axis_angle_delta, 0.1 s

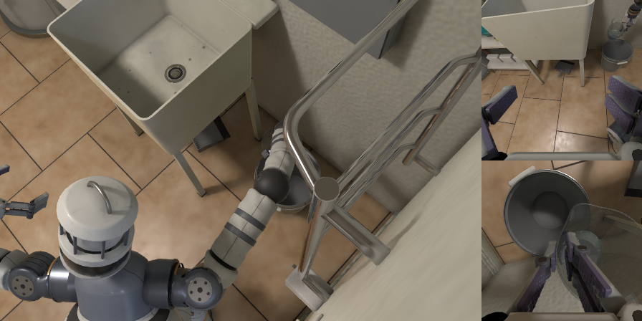R 592 -400 412, 10 2 -100, 82 56 9, 11. L 313 233 850, 69 -32 -65, -54 -82 -18, 120. Camera 14 -420 1773, 37 12 -92, 6 -99 -10

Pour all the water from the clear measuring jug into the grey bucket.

right position: 0.6 -1.0 0.3; rotation: 0.09 -0.32 -0.94 5.1; gripper: 0.0
left position: 0.0 0.0 0.0
